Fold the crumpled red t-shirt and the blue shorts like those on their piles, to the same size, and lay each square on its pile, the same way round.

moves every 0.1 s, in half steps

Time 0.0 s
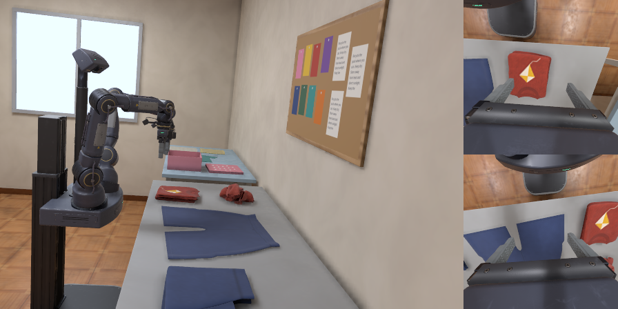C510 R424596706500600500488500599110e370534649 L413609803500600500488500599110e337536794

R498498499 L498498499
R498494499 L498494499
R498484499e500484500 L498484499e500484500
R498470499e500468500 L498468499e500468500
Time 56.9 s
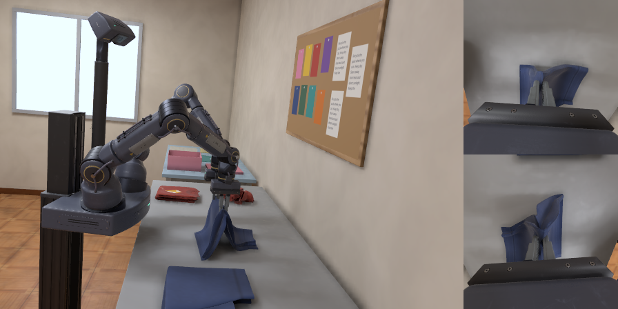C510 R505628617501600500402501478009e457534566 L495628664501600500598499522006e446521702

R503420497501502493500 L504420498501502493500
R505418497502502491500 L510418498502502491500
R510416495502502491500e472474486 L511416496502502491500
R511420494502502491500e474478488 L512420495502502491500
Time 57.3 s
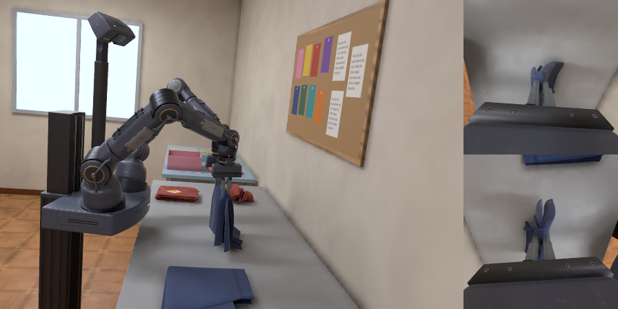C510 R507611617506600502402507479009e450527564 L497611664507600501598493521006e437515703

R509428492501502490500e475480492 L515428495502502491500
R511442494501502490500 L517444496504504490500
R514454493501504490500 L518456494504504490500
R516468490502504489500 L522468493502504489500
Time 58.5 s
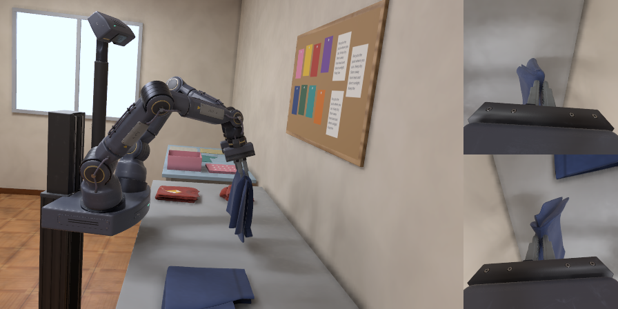C510 R525592610533594502406533491008e444522562 L519592658533595502594467509006e438515700

R557486486502506486500 L568486485500508484500
R563486483500506484500 L574486485502508486500
R565486483500508484500 L578486486502506486500
R571488482502508486500 L583490484502506486500
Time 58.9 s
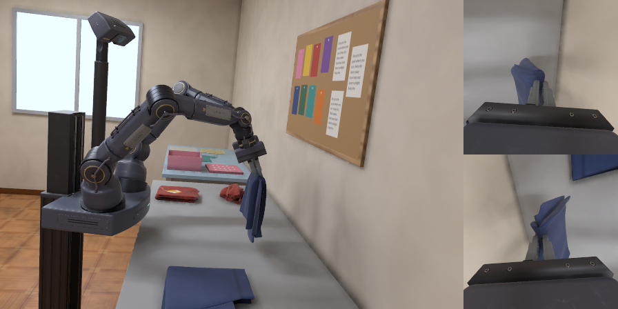C510 R538589607542591501409542496008e448525564 L536589655542591501591458504006e446519696

R574490482502506486500 L585490484500506484490
R578490480500506484500 L592490482500506484500
R578492480500506484500 L595492482500506484500
R574492482501506487500 L589494482502506486500
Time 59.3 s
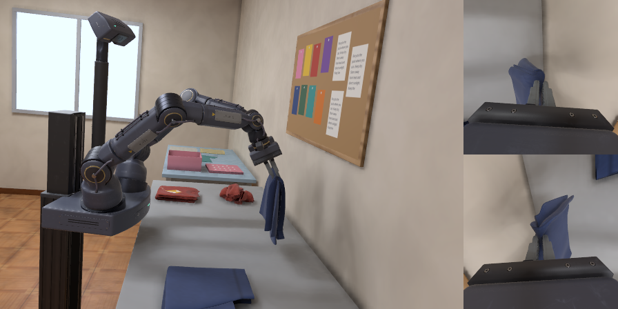C510 R555588603551586499414551500008e455532568 L555588651551586499586449500006e457527690

R570494481501506487500 L583492484501506487500
R556494485499506489500 L566494485501506490500
R540494490499504492500 L548494491501504490500
R521494494 L525496495
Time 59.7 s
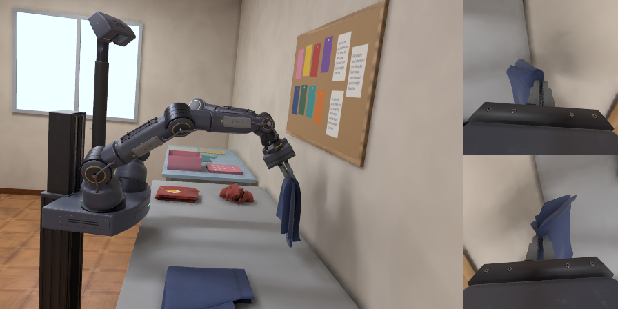C510 R568587600557582497418557503008e461539572 L570588648556583498583444496005e465537683

hold
hold
hold
hold
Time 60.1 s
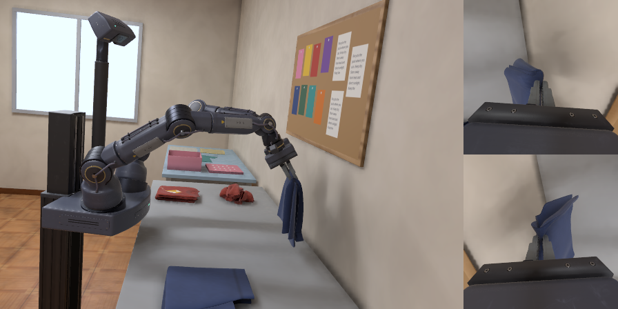C510 R569587600557582497418557503008e462539572 L571587648557582497582443496005e466537683

hold
R497498500
R496498502
hold
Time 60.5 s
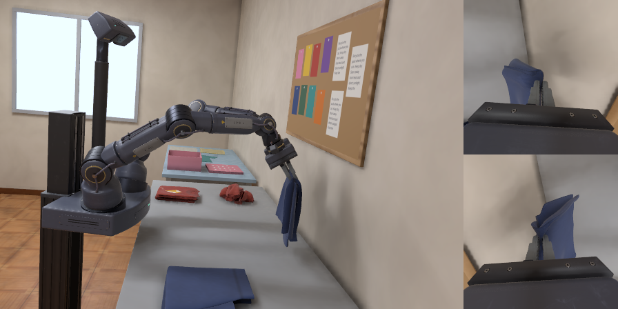C510 R569587600557582497418557503008e462539572 L571588648557582497582443496005e466537683

hold
hold
hold
hold
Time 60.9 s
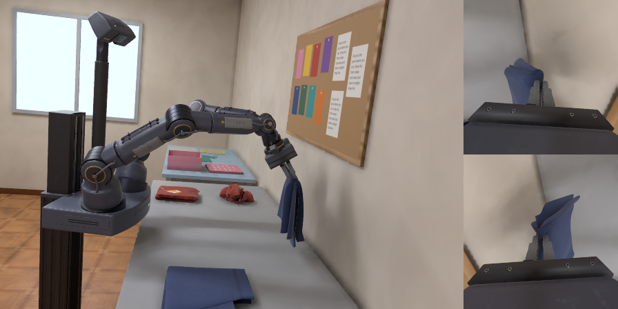C510 R569587600557582497418557503008e462539572 L571588648557582497582443496005e466537683

B499495501
B497488503
L497496497 B495479505
B493472507
